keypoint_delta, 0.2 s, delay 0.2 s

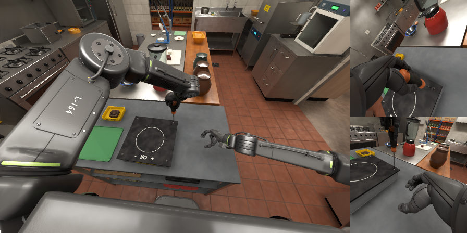R 152 550 273, -52 85 -5, -11 -1 99, 44, tips 13 11 105, 20 68 105, 6 68 105, -8 34 55, -18 33 50. L -10 464 443, 0 100 0, 80 0 -59, 26, tips 13 -19 104, 20 -57 105, 5 -57 106, -9 -36 47, -18 -35 43. Base. Head 6 52. Camera 723, 0 78 62, 100 0 0

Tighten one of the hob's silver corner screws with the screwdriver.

R500500500t500500500i500500500r500500499l500500500 L502497499491500515508500486t501480494i498510497m500510496r500500500l500500500 B500500500
